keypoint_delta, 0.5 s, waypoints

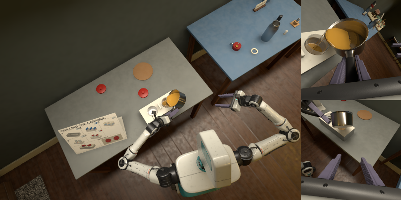R 366 1366 453, -61 75 27, 41 0 91, 64. L 66 1449 412, 64 49 59, 66 -74 -10, 27. Base. Camera 1630, -8 94 33, 100 8 0

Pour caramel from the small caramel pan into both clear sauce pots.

R500500500 L498500498486513505522474500
